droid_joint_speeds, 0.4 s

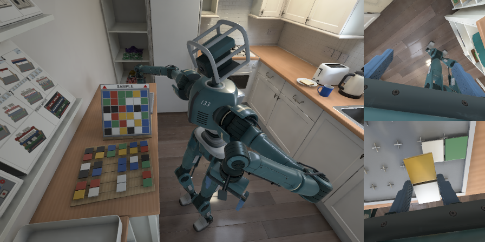R joints 125 109 -121 59 -101 86 -28, 169 -762 95, -1 0 -100, -33 -94 1, 46. L joints 124 97 -96 128 -75 115 -125, 271 401 295, 0 0 -100, 34 -94 0, 110. Torso joints 471. Base. Camera 575 602 876, -41 -67 -62, -87 49 4

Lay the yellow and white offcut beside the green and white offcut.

[0.05, 0.16, -0.17, -0.14, 0.02, -0.21, -0.03, 0.65, 0.00, 0.00, 0.00, 0.00, 0.00, 0.00, 0.00, 0.00, 0.002, 0.000, 0.000, 0.000]
